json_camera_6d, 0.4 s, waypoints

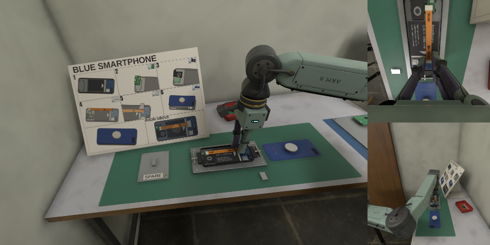R 170 68 561, 0 80 60, -5 -60 80, 13. Camera 443, -11 -79 -60
{"arm": {"position": [0.170, 0.068, 0.561], "rotation": [-0.999, 0.027, -0.044, -0.051, -0.601, 0.798], "gripper": 0.013}}

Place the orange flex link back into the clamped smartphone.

{"arm": {"position": [0.170, 0.069, 0.561], "rotation": [-0.999, 0.027, -0.044, -0.051, -0.601, 0.798], "gripper": 0.028}}
